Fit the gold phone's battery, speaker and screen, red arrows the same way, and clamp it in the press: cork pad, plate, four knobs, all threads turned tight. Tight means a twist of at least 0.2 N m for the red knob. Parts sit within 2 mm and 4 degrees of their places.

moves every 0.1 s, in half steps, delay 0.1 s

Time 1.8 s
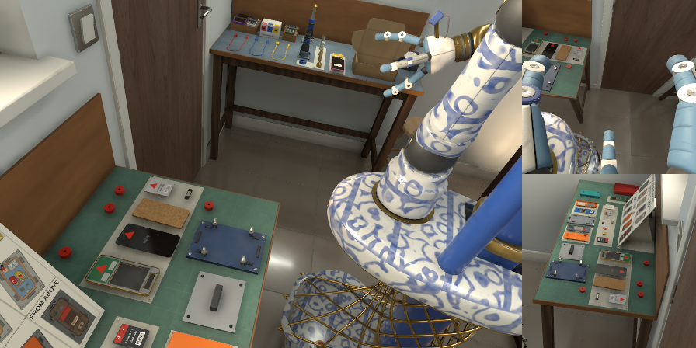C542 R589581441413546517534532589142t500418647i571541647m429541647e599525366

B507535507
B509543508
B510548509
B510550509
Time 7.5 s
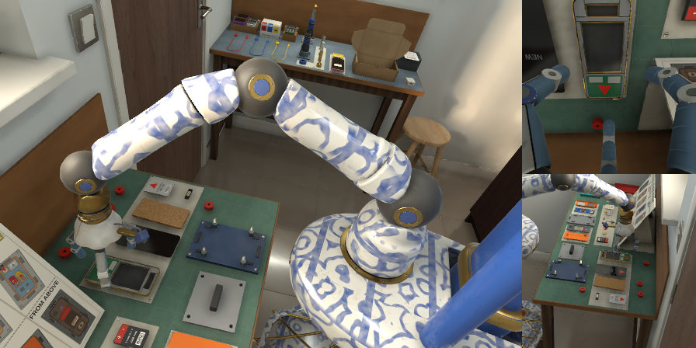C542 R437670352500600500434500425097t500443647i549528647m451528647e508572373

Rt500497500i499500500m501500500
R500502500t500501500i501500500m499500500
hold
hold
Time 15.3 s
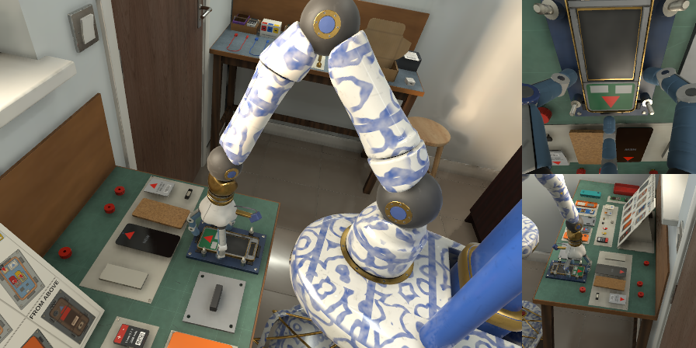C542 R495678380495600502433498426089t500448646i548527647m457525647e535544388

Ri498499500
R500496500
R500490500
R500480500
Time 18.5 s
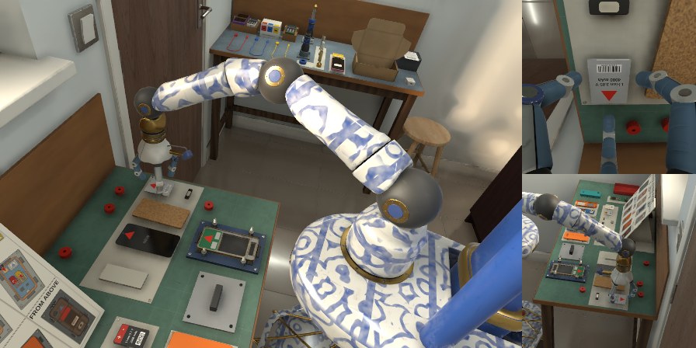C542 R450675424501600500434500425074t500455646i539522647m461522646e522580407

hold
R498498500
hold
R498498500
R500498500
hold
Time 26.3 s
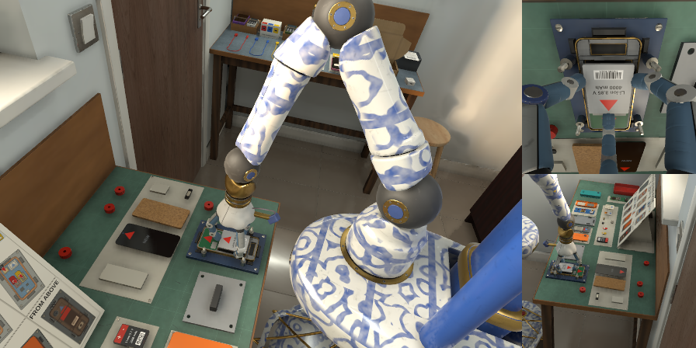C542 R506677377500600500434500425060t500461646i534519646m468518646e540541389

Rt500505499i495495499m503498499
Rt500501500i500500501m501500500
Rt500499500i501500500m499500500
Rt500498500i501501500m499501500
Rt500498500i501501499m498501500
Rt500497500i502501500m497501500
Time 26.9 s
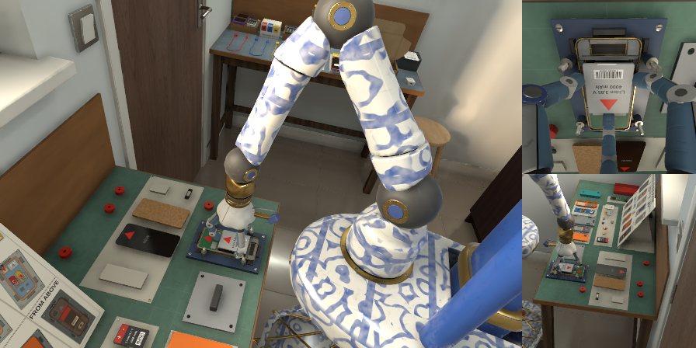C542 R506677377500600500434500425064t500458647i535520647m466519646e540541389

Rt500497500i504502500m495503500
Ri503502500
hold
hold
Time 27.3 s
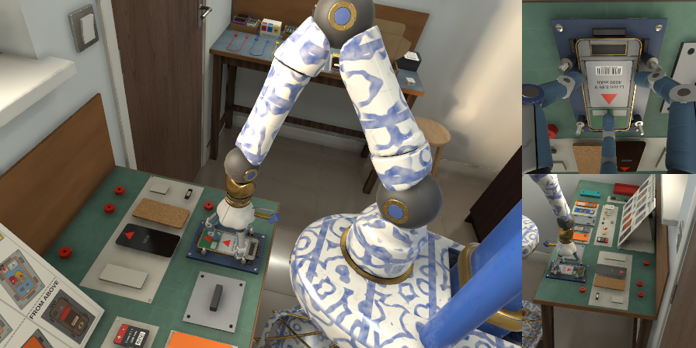C542 R506677377500600500434500425072t500456647i539522647m462522646e540541389

R500496500m499501501
R500490500
R500480500
R500472498
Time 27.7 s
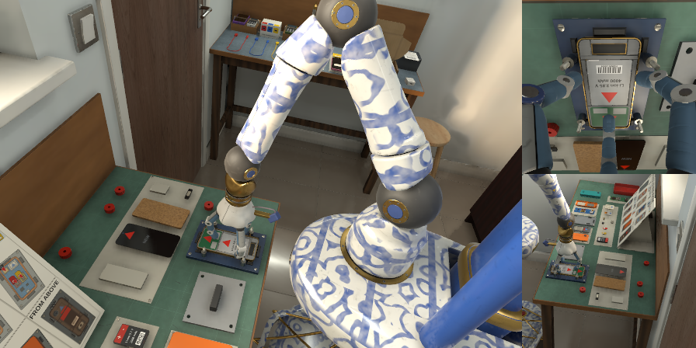C542 R506674377500600500434500425074t500455647i539522647m461523647e542540389

R500474500
hold
hold
hold
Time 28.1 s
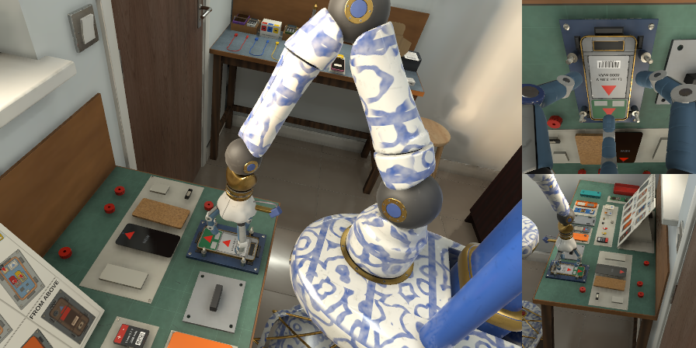C542 R506671377500600500434500425074t500455647i539522647m461523647e545538389

R498492502500498500500t500506500i495498500m505497500
R495484507500494502500t500511500i490495500m510494500
R489482516503482506500t500512500i490494500m511494500
R478480524504470510500t500512500i490494500m511494500
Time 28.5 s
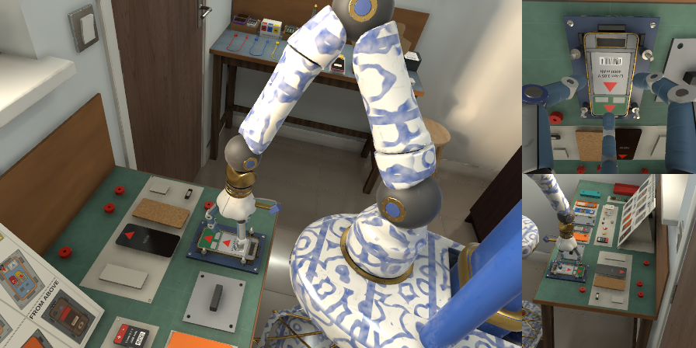C542 R506669378499600501437500423060t500463647i533519647m466519647e547537389

R468482538509456517500t500512500i489494500m511494500
R462486549516446524500t500511500i489494500m510494500
R453490559525434526500t500503499i496497499m505497498
R444494564531424525500t500502500i499499500m502499500
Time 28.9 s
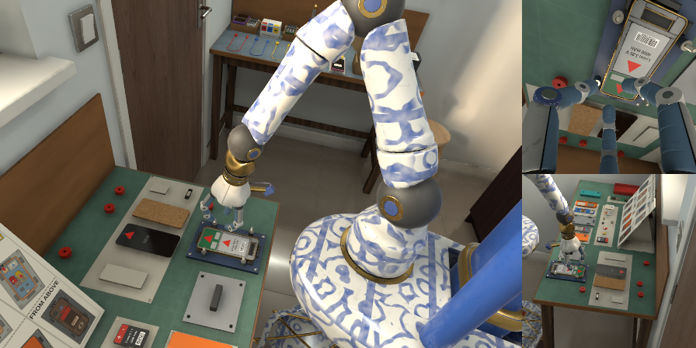C542 R496665390481598508475503403031t500477647i521512647m479512647e551535389

R439498569528420511500t500501500i499499500m502499500
R436502574525418494500t500505499i494497498m506497498
R434510578517420479500t500502500i498499500m502499500e504582617
R435514572509424468500t500502499i498499499m503498499e494604617
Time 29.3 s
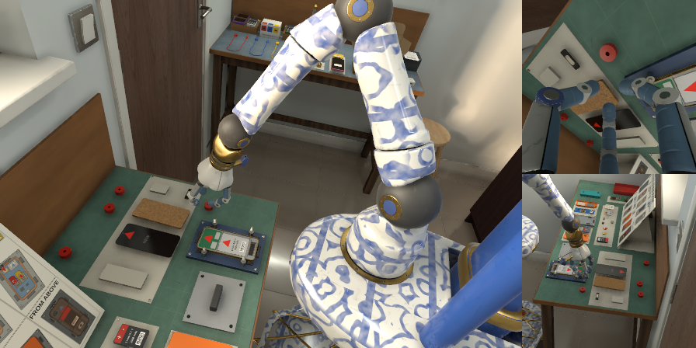C542 R482666405478597511535518408024t500480646i518510646m483510646e550546404

R444520562498432466500t500499501i501501501m498501501e474610588
R454530551493442469500
R469534534492460479500
R483532517494476489500
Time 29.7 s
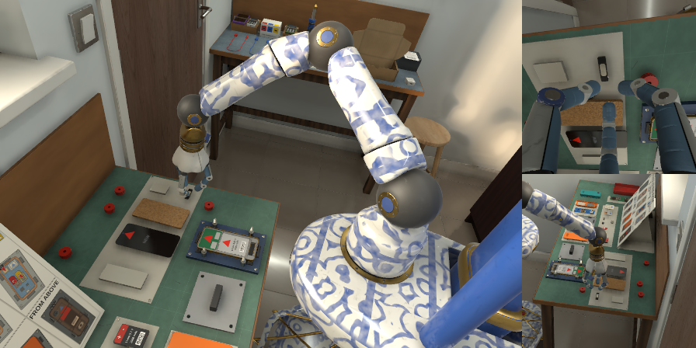C542 R473672416499600501572501431027t500479647i519511646m482511646e543568418

R495520507
R498506502
hold
hold
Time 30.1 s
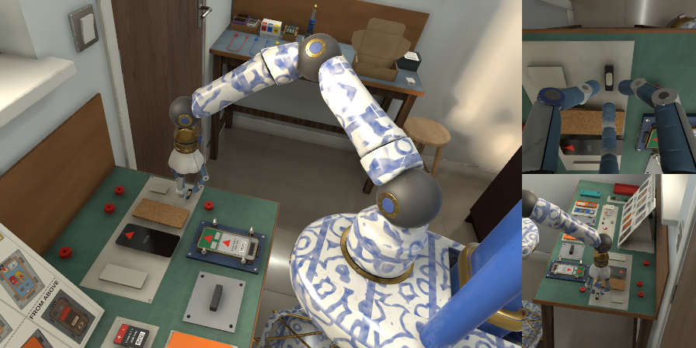C542 R472675417501600500575499434027t500479647i519511646m481511646e542571419

R502510500
R502520500
R502522498
R500518500
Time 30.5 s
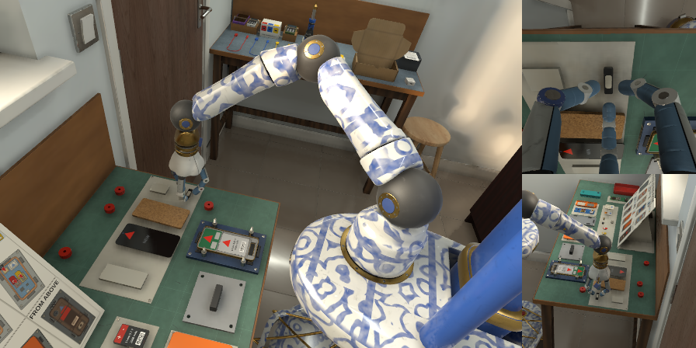C542 R472678417500600500575500434027t500479647i519511646m481511646e541572419

R500514500
R500512500
hold
hold
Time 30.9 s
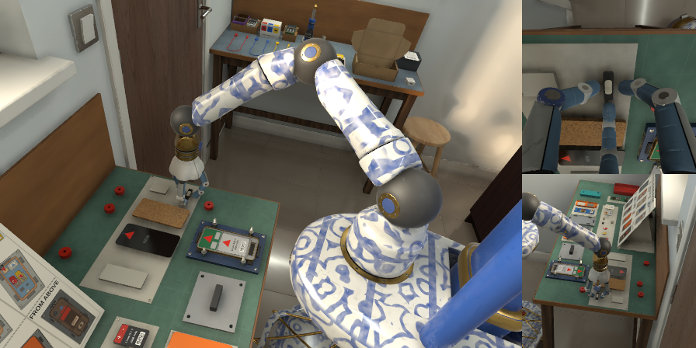C542 R472681417500600500575500434027t500479647i519511646m481511646e540574419

hold
Rt500506500i496498500m504498500
hold
Rt500506500i496497500m504498500
Rt500506500i496497500m504497500
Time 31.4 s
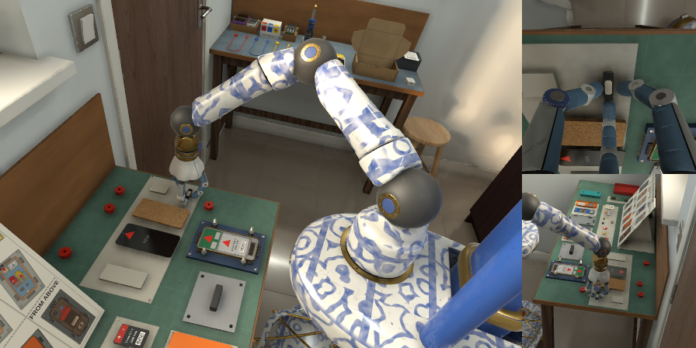C542 R472680417500600500575500434018t500484647i516509647m485509646e540574419

Rt500506500i496497500m504497500
Rt500506500i496497500m504497500
Rt500503499i497498499m502499499
Rt500506496i493496496m506497496
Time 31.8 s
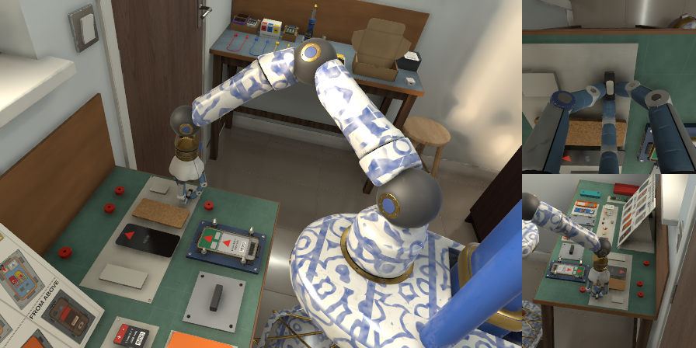C542 R472680417500600500575500434013t500488648i514508648m487508647e540574419

Rt500509494i489494493m510494493
Ri489493493m511494494
R500498500m509495495
R500494500i491491494m505497498
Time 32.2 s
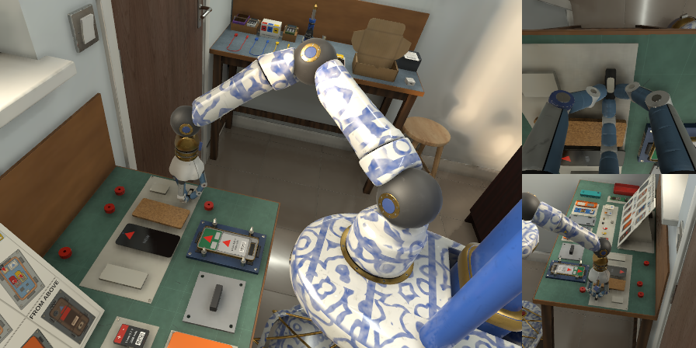C542 R472680417500600500575500434006t500489646i511509646m493504643e540574419

R500486500t500508496i492490494m501500500
R502478500t500506497i496491496m496503502
R502480500i496490496
hold
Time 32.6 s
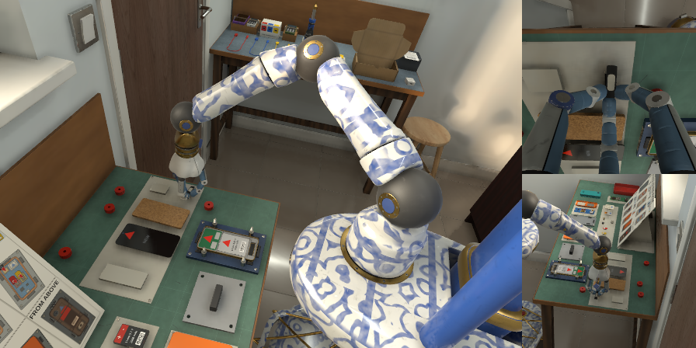C542 R472677417500600500575500434008t500489646i511509646m491506644e541571419

Rt500504498i498493498m500499500
Rm501499500
hold
R500496500i497494498
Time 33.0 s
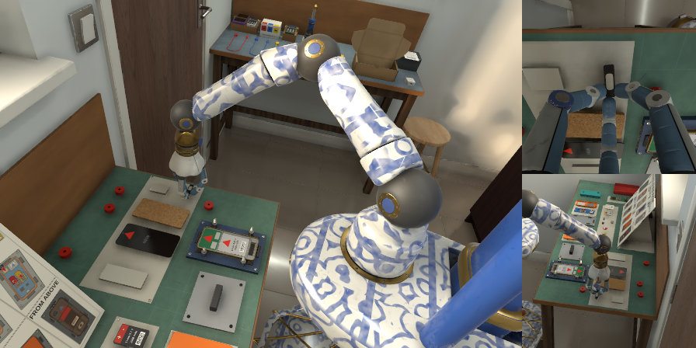C542 R472677417500600500575500434009t500488646i513508646m491505644e541571419

R502488498502500502500
R509480492505500505500
R519476482506500511500
R529474471512500520500e540438485
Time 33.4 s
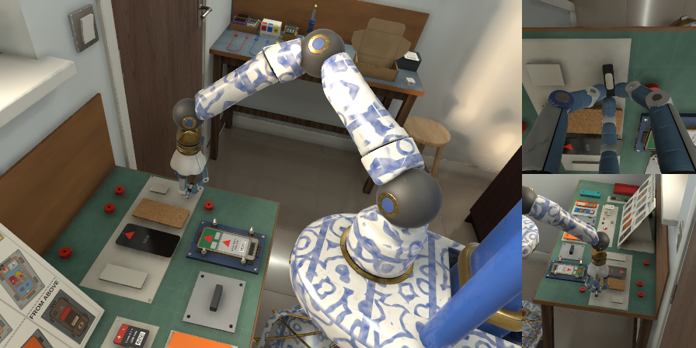C542 R473674416497600502575504434009t500488646i513508646m491505644e542568418

R542474458515500528500e543418466
R554478448515500530500e535406441
R561484441515500528500e521408421
R566488434508500521500
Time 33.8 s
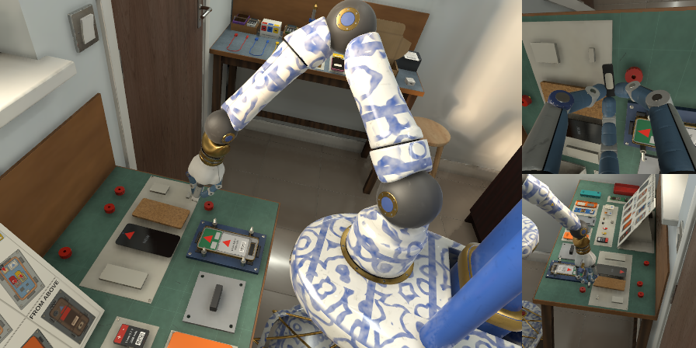C542 R484668405474595515571529436009t500488646i513508647m491505644e551546405

R571490427499500506500
R571496429494502491500i495493496m501499499
R567500432487502474500t500506498i494493496m502499499
R565504430484502464500t500506497i493492495m503498498
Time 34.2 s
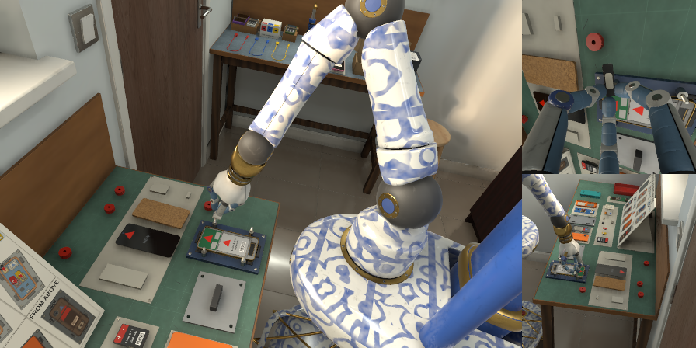C542 R500667390478597512572524435008t500488646i513508646m492505644e554537395

R565508428483500462500t500507497i492491495m504498498
R563512430488500468500t500508496m504498498
R556516438492500479500i491490494
R546522449496502490500e475508494
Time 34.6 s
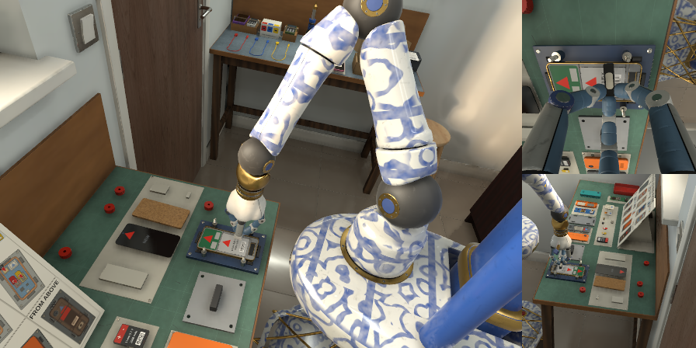C542 R514669375499600505574504433005t500488646i512508646m495503642e552538395

R531528470499502494500i493491495m499500500
R516526485t500506497i495492496m498501501
R505514493
hold
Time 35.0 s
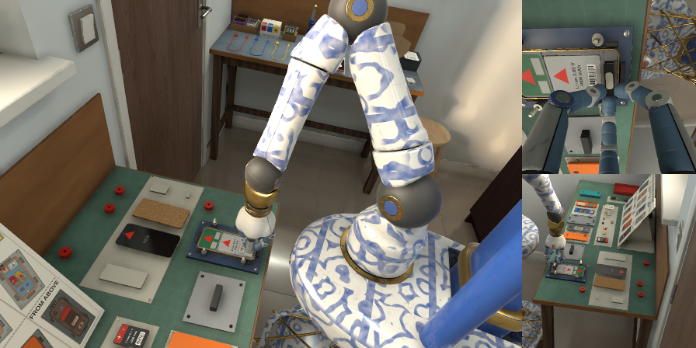C542 R518674371502600504574502433007t500488646i512508646m494504643e546540394

Rt500504498i497495498m498501501
hold
R500504500502500500500
R498510498506504499500t500505498
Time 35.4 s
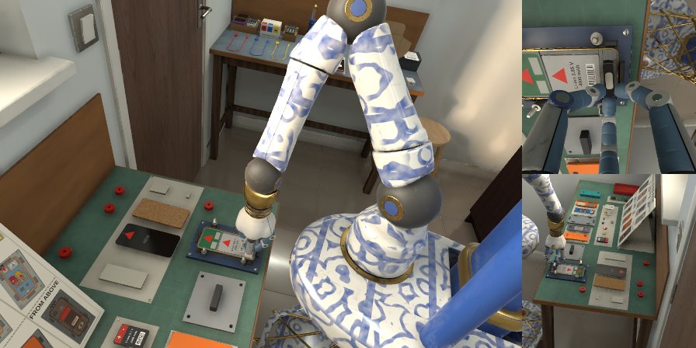C542 R518674371502600505574502433008t500488647i513508646m492505644e546541394

R498514498506506501500
R498514498504504499500
R500510500502502500500i496493497
Rt500506497i495493496m500498499
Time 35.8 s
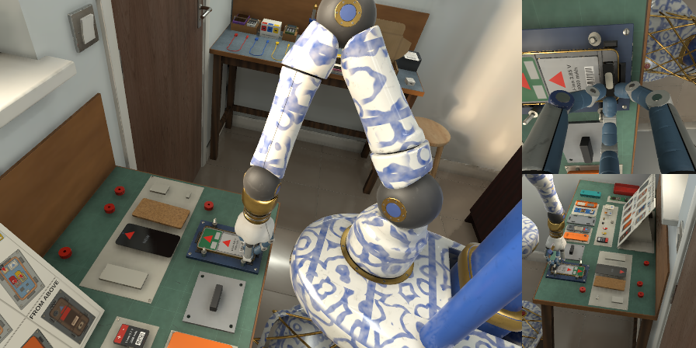C542 R518677370502600508572504431008t500488647i512508646m492506644e542542392

Rt500507497i495492497m502497499
Rt500508496i494492496m503497498
Rt500509496i493491496m503497498
Rt500509495i492490495m502497498
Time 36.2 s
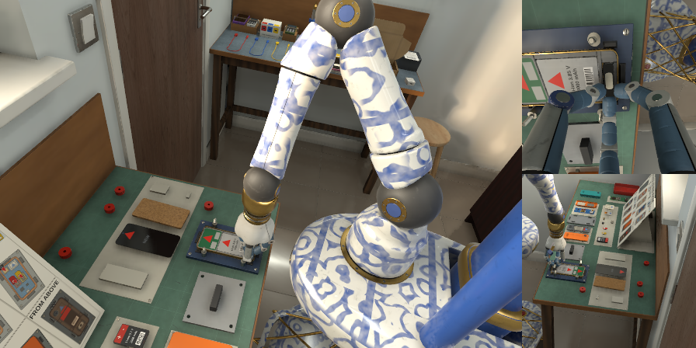C542 R518677370502600508572504431006t500488647i512508646m494504643e542542392

R498500500502502500500
Rm500498500
R498500498
hold
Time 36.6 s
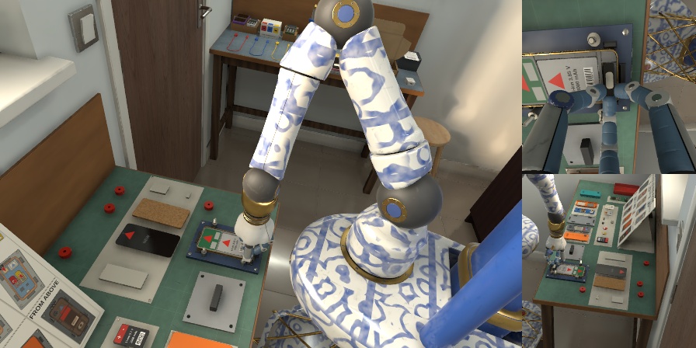C542 R518677370502600509571505430005t500489646i512508646m495504642e541542392

hold
R496500499502500500500
R496500499504498497500
hold
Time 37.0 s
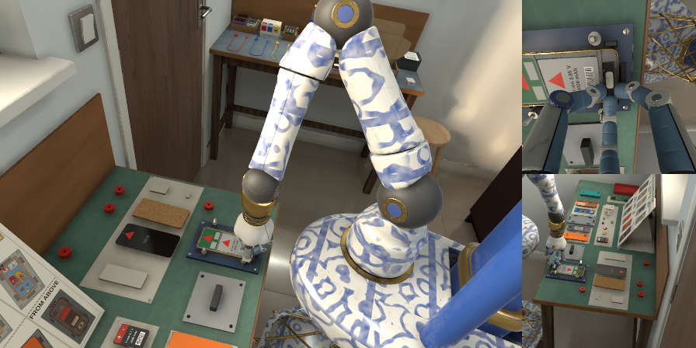C542 R517677370503599510572505431005t500489646i512508646m496504642e540542391

R498500500502500500500i492489494m497498500
hold
hold
R498502498504502499500
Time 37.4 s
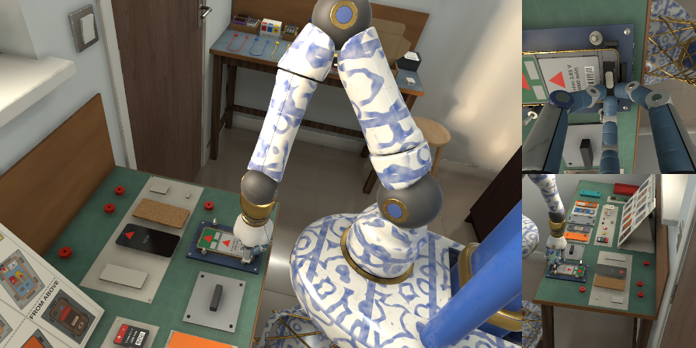C542 R517677370503599511572506431005t500489646i513508646m496504642e540542391

R495502495506504499500m496498502
hold
R498500498502502500500
hold
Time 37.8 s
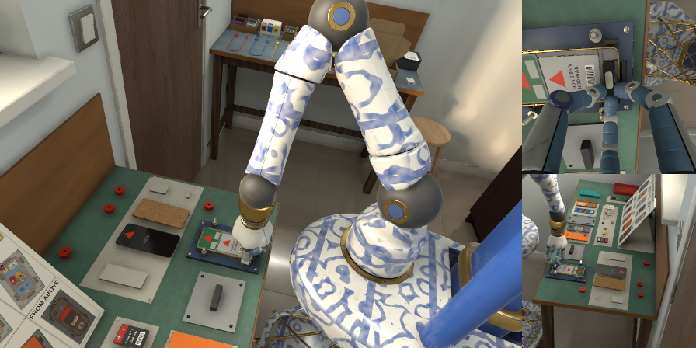C542 R517677370503599514571507430006t500489646i513507646m496505643e538543390

hold
Rt500504498i496495497m498498500
Rt500499500i499500500m500500499
Ri501500500m499500500
